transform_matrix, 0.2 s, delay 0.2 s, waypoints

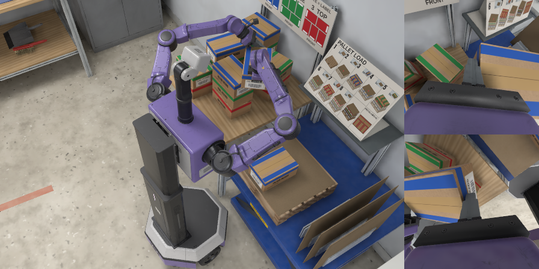R 490 24 413, 24 23 -94, -68 -65 -33, 0. L 670 175 411, 51 -61 -61, -75 -66 3, 0. Base. Camera -488 -853 1705, 35 48 -80, 79 -61 -2
right matrix: 0.689 -0.684 0.241 0.490 -0.725 -0.651 0.225 0.024 0.003 -0.330 -0.944 0.413; gripper: 0.000
left matrix: 0.423 -0.752 0.506 0.670 -0.446 -0.658 -0.607 0.175 0.789 0.031 -0.614 0.411; gripper: 0.000
base: 0.000 0.000 0.000

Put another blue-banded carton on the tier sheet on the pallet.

right matrix: 0.698 -0.663 0.270 0.493 -0.716 -0.647 0.263 0.029 0.000 -0.377 -0.926 0.421
left matrix: 0.427 -0.749 0.507 0.662 -0.434 -0.662 -0.612 0.167 0.794 0.041 -0.607 0.419
base: 0.000 0.000 -0.017
